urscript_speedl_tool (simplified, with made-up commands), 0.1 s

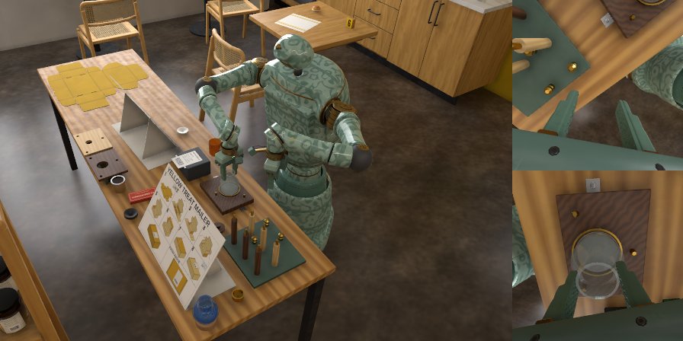R -62 1185 1359, 0 100 0, -74 0 -67, 47. L 109 1100 1232, 1 100 0, 33 0 95, 50. Base. Camera 1292, 3 65 76, 100 -4 0

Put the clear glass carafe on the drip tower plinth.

right: speedl(in_tool([0.000, 0.000, 0.000, 0.00, 0.00, 0.00]), a=5)
right: rq_move(100)
left: speedl(in_tool([0.000, 0.000, 0.000, 0.00, 0.00, 0.00]), a=5)
left: rq_move(140)
set_base([0.000, 0.000, 0.00])
